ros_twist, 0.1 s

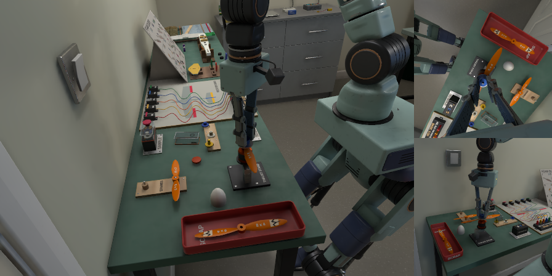R 387 47 136, 0 1 -100, 80 60 0, 20. Camera 567 540 494, -15 -81 -57, -97 23 -8

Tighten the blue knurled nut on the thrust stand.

twist: {linear: {x: 0.009, y: -0.003, z: 0.000}, angular: {x: 0.03, y: 0.04, z: -2.03}}
gripper: {position: 0.000}
